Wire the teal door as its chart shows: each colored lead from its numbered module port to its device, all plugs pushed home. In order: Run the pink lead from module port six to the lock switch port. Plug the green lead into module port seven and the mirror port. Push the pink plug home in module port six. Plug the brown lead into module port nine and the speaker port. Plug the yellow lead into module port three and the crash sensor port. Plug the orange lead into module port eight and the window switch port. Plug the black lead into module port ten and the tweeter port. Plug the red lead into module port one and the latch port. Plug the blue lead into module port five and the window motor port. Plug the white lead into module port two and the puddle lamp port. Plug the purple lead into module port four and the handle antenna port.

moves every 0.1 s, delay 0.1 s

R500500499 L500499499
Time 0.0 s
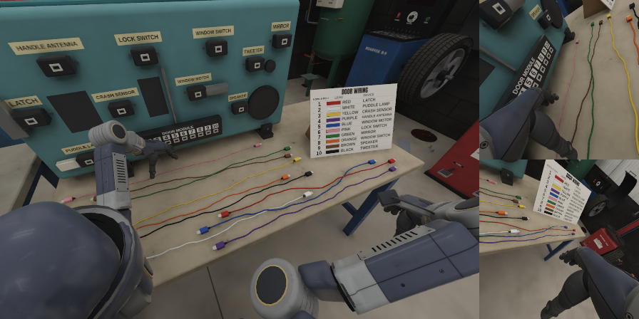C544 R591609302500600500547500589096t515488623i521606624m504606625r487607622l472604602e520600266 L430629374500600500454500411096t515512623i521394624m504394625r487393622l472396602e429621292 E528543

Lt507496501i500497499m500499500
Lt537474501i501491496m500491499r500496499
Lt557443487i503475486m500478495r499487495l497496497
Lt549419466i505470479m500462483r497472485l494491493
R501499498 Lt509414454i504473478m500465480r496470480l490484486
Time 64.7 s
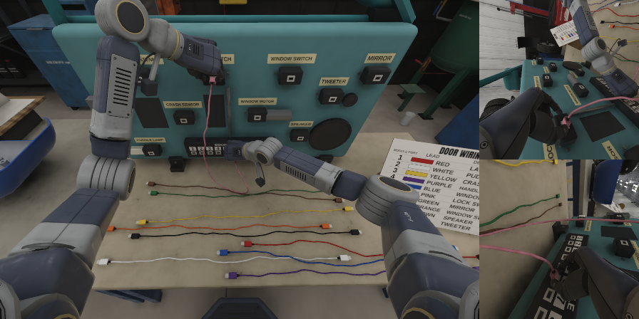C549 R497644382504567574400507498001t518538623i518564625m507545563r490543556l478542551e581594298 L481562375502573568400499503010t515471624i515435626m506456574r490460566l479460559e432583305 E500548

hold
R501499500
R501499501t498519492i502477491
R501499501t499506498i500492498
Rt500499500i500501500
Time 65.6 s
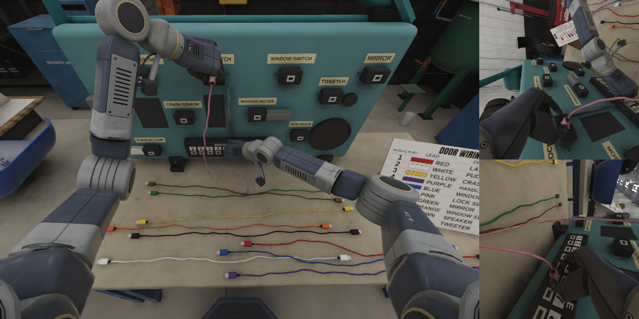C549 R497643381504567574400508498005t518536623i518566626m507545563r490543556l478542551e581594298 L481562375502573568400499503010t515471624i515435626m506456574r490460566l479460559e432583305 E500548

R500492490
R500493491i500498500
Rt499496500i499499500m500499504r500498502l501499502
Rt498495501i498498500m500500506r500497504l500499503
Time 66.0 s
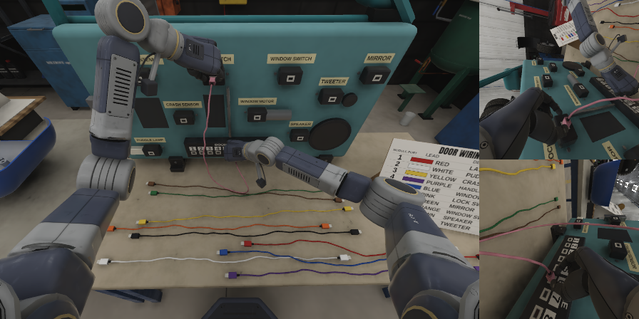C549 R497640378504567574400508498004t518536623i518564625m507544564r490542557l478541552e583594297 L481562375502573569400499503010t515471624i515435626m506456574r490460566l479460559e431583306 E500548

Rt498495501i498499500m500500506r500499506l501497504
Rt498497501m500500506r500500504l501499505
R500498497t499494500i499504500m500499505r500500503 L500499497t500503500i499498500
R500497492t499495500r500500502l500500503 L500498492
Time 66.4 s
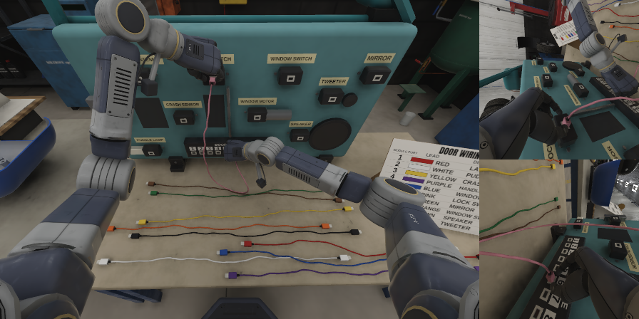C549 R497640378504567574400508498009t516530624i516564625m507544572r490540563l479539557e583594297 L481562375502573568400499503011t515472624i515434626m506456574r490460566l479460559e431583305 E500548

R500497484m499500502r500500502e506502496 L500497485i500499500
R500496472r500500502l500500502 L501494474
R501494462r500500502 L501493464e493504496
R501492454 L501492455
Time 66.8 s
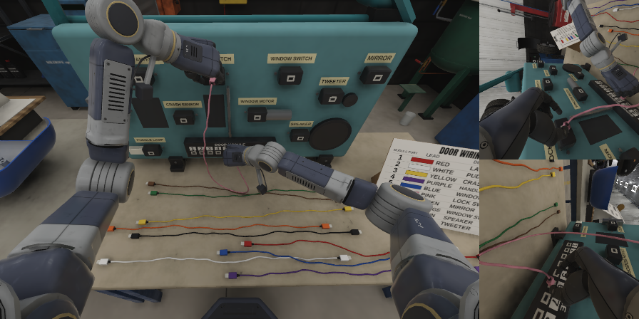C549 R497639367504567574400507498014t515526624i515567625m506544574r490540565l479539560e588598292 L481560365502573569400499503014t515474624i515433626m506456574r490460566l479460559e430586304 E500548

R501491449 L501491450
R501491446500502500500 L501491449499498500500e484496497
R501491447500505500500 L500492449499495500500e471486495
R502492449500509500500 L499493451500491500500e466477494
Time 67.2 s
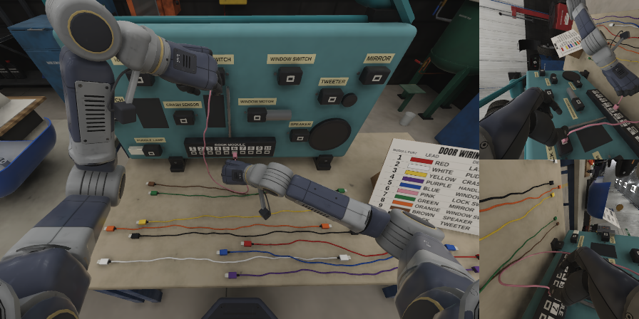C549 R498635345506567574400507501014t515526624i515567625m506544574r490540566l479539560e591608280 L481557344499572569400499499014t515474624i515433626m506456574r490460566l479460559e422584302 E500548

R504493452500512500500 L499496454500488500500e466470493
R506494458500515500500 L498500459499485500500e470465493
R509496464500518500500 L497503465499482500500e474461493
R513498470499519500500 L495508471500481500500e479462492
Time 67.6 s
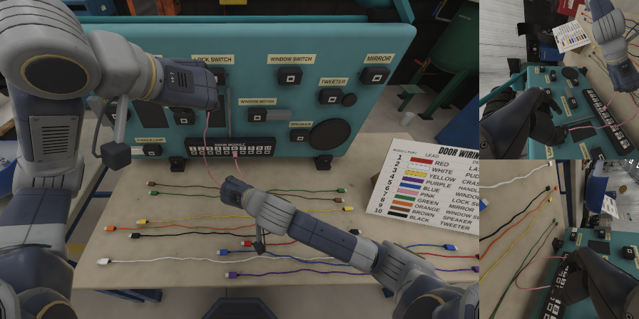C549 R501632327521567572403506523014t515526624i515567625m506544574r490540566l479539560e586620268 L480556326483572567403499477014t515474624i515433626m506456574r490460566l479460559e409569300 E500548

R517499476500519501500 L491512477500481500500e478463489
R523502481500519501500 L488518482500482500500e479467485
R528504485500518500500 L485524485500482500500e481469482
R533506490500518500500 L481530489500481500500e477470478
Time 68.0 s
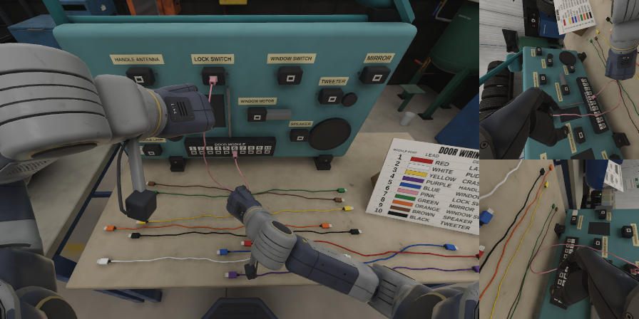C549 R511632318538567564413503548014t515526624i515567625m506544574r490540566l479539560e584625259 L474564318465572560413499451014t515474624i515433626m506456574r490460566l479460559e400554293 E500548

R538508494500518500500 L478535493500482500500e480478478
R543508497500517500500 L475539496500483500500e485495484
R545509500500516500500 L474542499500484500500e490510490
R546510502500515501500 L474543501500485500500e489517491
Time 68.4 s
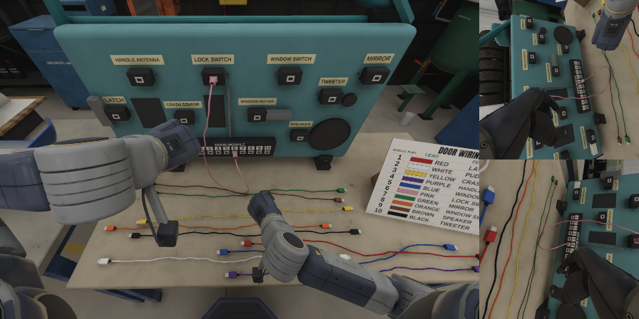C549 R530636317552567552428502569014t515526624i515567625m506544574r490540566l479539560e594621254 L463581316450571549429499430014t515474624i515433626m506456574r490460566l479460559e393551286 E500548

R546510504500514501500 L473544502500486500500e488518488
R546510505499513500500 L472544504500487500500e488520485
R546511507500512500500 L473544505500488500500e486519484
R545511509500511501500 L473544507500488500500
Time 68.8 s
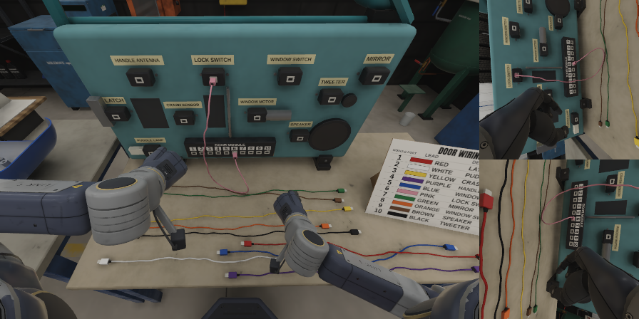C549 R550640319561568541443502582014t515526624i515567625m506544574r490540566l479539560e605614247 L450601317441572538444499417014t515474624i515433626m506456574r490460566l479460559e387559280 E500548

R545511510500511501500 L473544509501489500500
R545511512500511500500 L473543511501489500500
R544511513500511500500 L473543512500489500500e493526483
R542511515500510501500 L473543514500490500500e496523485
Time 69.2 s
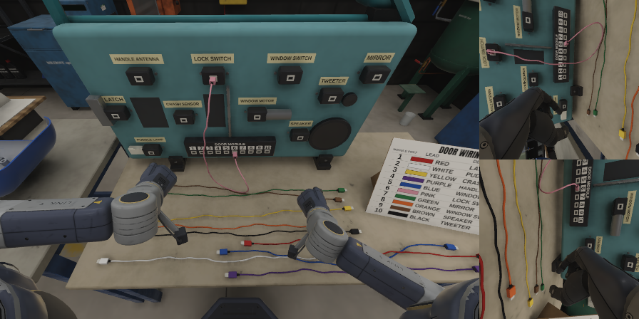C549 R570645325566569530457501590014t515526624i515567625m506544574r490540566l479539560e611609240 L438620322436571528460499408014t515474624i515433626m506456574r490460566l479460559e384569273 E500548

R541512517501510501500 L473543515500490500500e499518490
R541513519501510500500 L474542518501489500500e502518496
R539513522500510500500 L475541521501489500500
R537513526500510501500 L477540525500490500500
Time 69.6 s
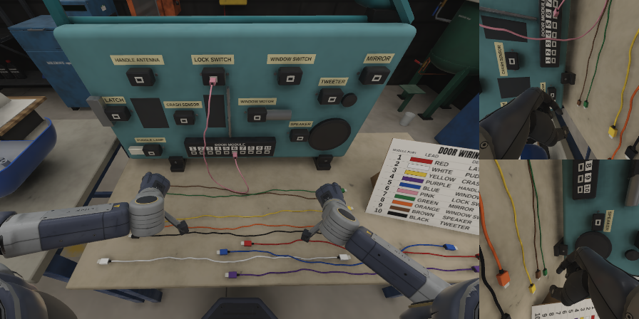C549 R588651333569569520472501596014t515526624i515567625m506544574r490540566l479539560e611608239 L426639330432571517475499403014t515474624i515433626m506456574r490460566l479460559e384578270 E500548

R534514528501511501500 L478538528500490500500
R530514532501511501500e493505527 L480535532501489500500e514519513
R525514536501510500500e492503534 L483532535501489500500e518517518
R519513536501509500500e490501536 L487526535501490500500
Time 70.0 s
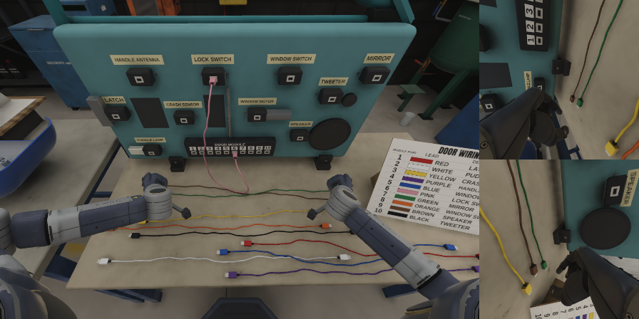C549 R602658347571570508488500599014t515526624i515567625m506544574r490540566l479539560e609610250 L417655343429571506491499400014t515474624i515433626m506456574r490460566l479460559e390586275 E500548

R514512532501508501500 L490521533501492500500
R509508524501506500500 L493514525501494500500
R505504516500504500500 L496508516501496499500
R502501507 L499502507501498499500
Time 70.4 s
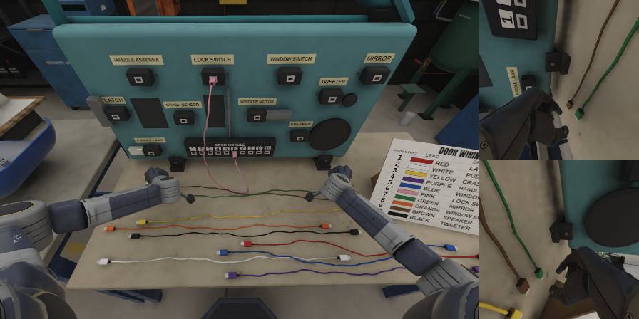C549 R606662357571571501498501600014t515526624i515567625m506544574r490540566l479539560e604610261 L413663354429570499502500400014t515474624i515433626m506456574r490460566l479460559e397591280 E500548

hold
R499499499 L500499499500500500500
hold
L500499500
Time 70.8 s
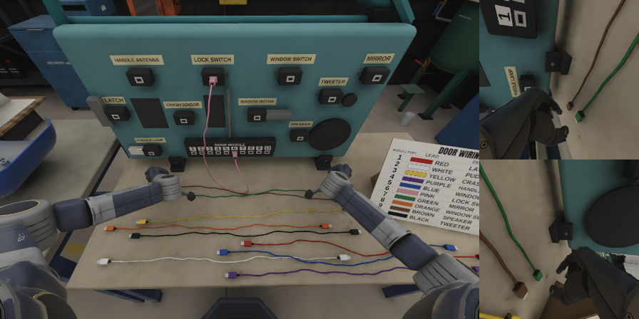C549 R606662358571571501498500600014t515526624i515567625m506544574r490540566l479539560e604610262 L413663354429571498502500400014t515474624i515433626m506456574r490460566l479460559e397591281 E500548

hold
R500500500 L500499500
L500499500
hold
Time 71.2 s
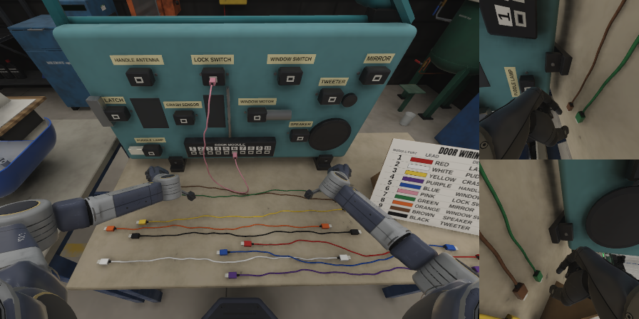C549 R606663358571571501498500600014t515526624i515567625m506544574r490540566l479539560e604610262 L413663355429571498502500400014t515474624i515433626m506456574r490460566l479460559e397591281 E500548

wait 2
R499506499501501500500 L501506499
R499513499501502500500 L502514498
R498519499500502500500 L502520498
R499521498500502500500 L501521498e509509503
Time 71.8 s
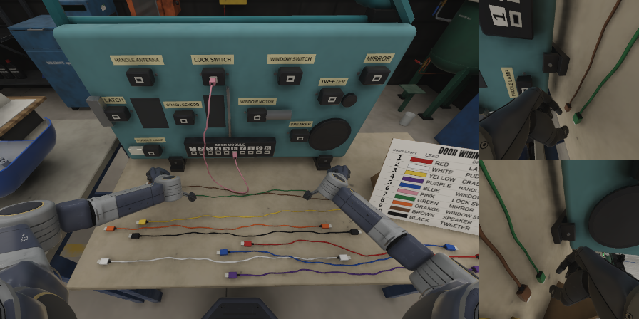C549 R606666359571571500500500600014t515526624i515567625m506544574r490540566l479539560e602612262 L414667355429571498502500400014t515474624i515433626m506456574r490460566l479460559e399594281 E500548

R499518498 L501518498
R499512499 L500511499
R499505499 L500505499
hold
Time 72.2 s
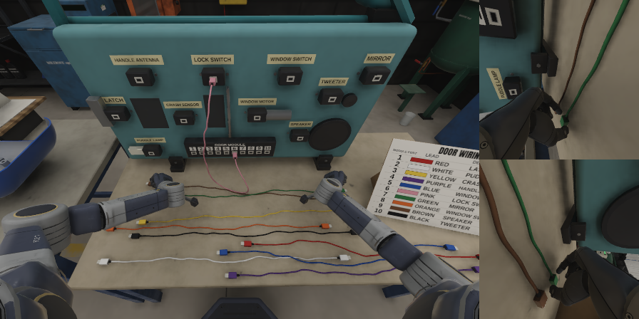C549 R606674358571571499501500600014t515526624i515567625m506544574r490540566l479539560e600614263 L414674354429570498502500400014t515474624i515433626m506456574r490460566l479460559e401596282 E500548

hold
Rt500504500i500496500 Lt500495500i500506500
R501500499t500505500i500495500 Lt500494500
Ri500495500 L500500499i500507500
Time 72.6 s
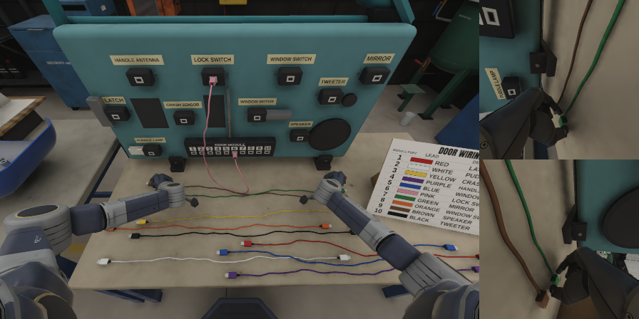C549 R606674358571571499501500600010t515529624i515565626m506544574r490540566l479539560e600614263 L414674354429571498502500400008t515470624i515438626m506456574r490460566l479460559e401596282 E500548

R500500499t500504500i500494500 Lt500495500i501507500
Rt500504500i500495500 Lt500499500i500503499
Rt500501500i500498500 Lt501493498i501508497m500500499r500500499
Rt500505498i501493497l500500499 Lt502486495i503514494m500500497r500500497l500500498
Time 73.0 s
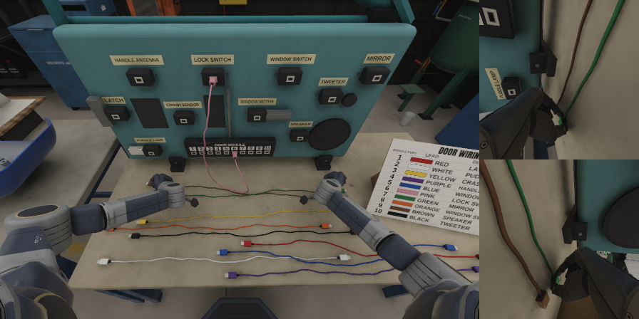C549 R606674358571571500501500600006t515532625i515561626m506544574r490540566l479539560e600614263 L414674354429571498502500400006t514469625i516441626m506456574r490460566l479460559e402597282 E500548

Rt501512496i502487495m500500497r500500497l500500497 Lt502482494i503517494
Rt502517494i503483493l501500497 Lm500500497r500500497l501500497
Ri503485494m500500497r500500497 Li502517494m500500497r500500497
Rm500500497r500500497l501501498 Lm500500497l501499498
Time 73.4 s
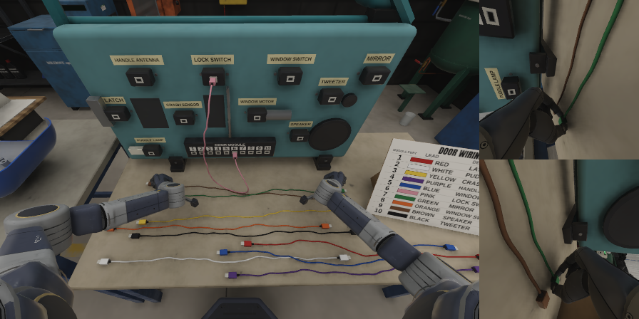C549 R606674358571571499501500600004t515533624i516559625m506544571r490540563l479539557e600614263 L414674354429571498502500400004t514468624i516441626m506456570r490460562l479460556e402597282 E500548

Rm500500497l501500498 Lt503483494m500500497r500500497l500500498
Rm500500497r500500497l500500498
Rm500500497r500500497l500500498 Lm500500497r500499497l500500498
hold
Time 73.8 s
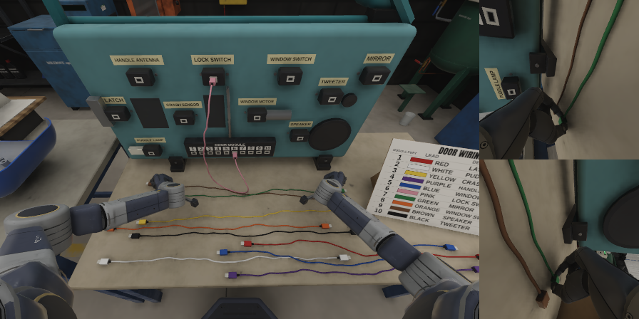C549 R606674358571571499501500600004t515533624i517559625m506544567r490540559l479540554e600614263 L414674354429571498502500400004t515468624i516441626m507456566r490459558l479460553e402597282 E500548

Rm500500497r500501497l500501498 Lm500500497r500499498l500499498
hold
Rm500500497l500501498 L499500499m500499498r499499499
hold
Rm500501498r499501499l500501499 Lt502483495r499499499l500499499
hold
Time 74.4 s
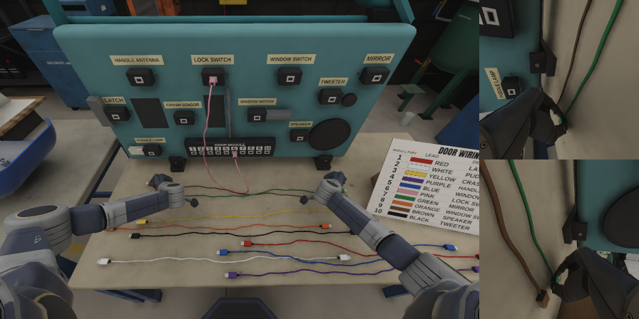C549 R606674358571571499501500600004t515533624i517559625m506544563r490541556l478541551e600614263 L414674354429571498502500400005t515468624i516441626m507455563r490458557l478459552e401597282 E500548

hold
hold
Re491510496
Re483518491
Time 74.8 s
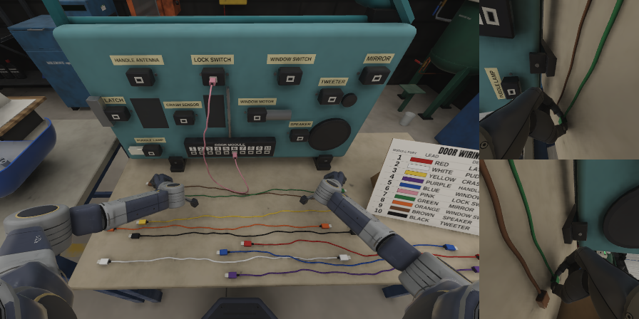C549 R606674358571571499501500600005t515533624i517559625m506545562r490542556l478542551e598615262 L414674354429571498502500400005t515468624i516441626m507455563r489458556l478458551e401597282 E500548

Re480518491
Re480516492
R500499500t503516495r500501500e480515494
Re480514495 L500500499
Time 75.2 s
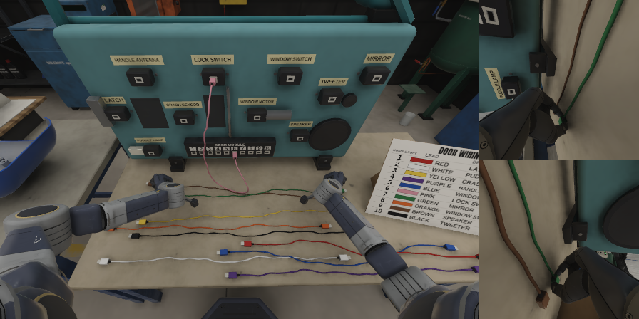C549 R606674358570571499501500600004t515533624i517559625m506545562r490542556l478542551e590623258 L414674354429571498502500400005t515468624i516441626m507455563r489458556l478458551e401597282 E500548

Re480512495
R500498498e483509496 L500499499
R499495498 L500496498
R499491495 L501492495
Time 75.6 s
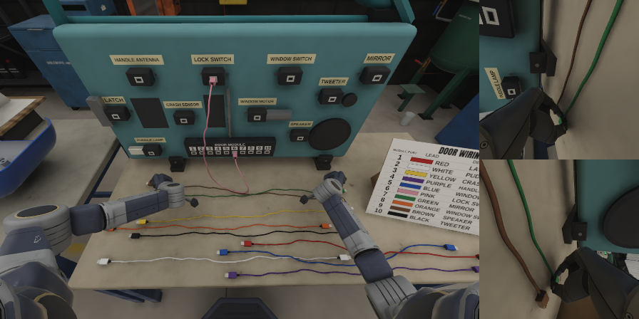C549 R606673358571571499501500600005t516533624i517559625m506545562r490543556l478542551e583627256 L414674354429571498502500400005t515468624i516441626m507455563r489458556l478458551e401596281 E500548

R499488487 L501487488
R498486477 L502484477
R498484466 L502483465e484494485
R500485458 L501485459500499500500e483493483
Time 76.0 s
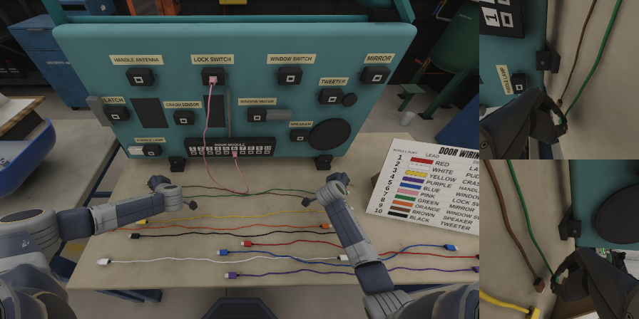C549 R605667349571571500501499600005t516533624i517559625m506545562r490543556l478542551e578630245 L415668345429571499502500400005t515468624i516441626m507455563r489458556l478458551e395594276 E500548

R500488457 L500487458e484495482
R499489458 L501489458e486497481
R499487459e409502482 L502488457500500500500e487496481
R500483459e412492492 L504484456500501500500e487493482
